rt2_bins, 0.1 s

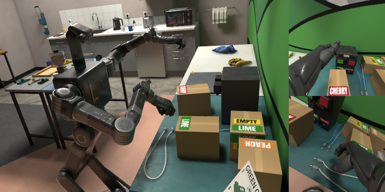R 402 120 161, -1 26 -97, 100 10 1, 33, tips 15 23 124, 24 70 125, 6 71 125, -10 40 66, -21 39 59. L 425 443 437, 54 -47 -70, -82 -48 -31, 0, tips 64 -96 80, 23 -80 105, 5 -84 111, -13 -79 106, -32 -69 91. Base. Camera 764 -1074 857, -34 84 -42, 94 31 -13

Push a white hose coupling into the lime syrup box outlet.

0 134 132 112 126 127 129 168 128 128 128 128 128 128 128 128 128 128 128 128 128 128 128 138 132 113 139 134 128 255 128 128 128 128 128 128 128 128 128 128 128 128 128 128 128 128 128 128
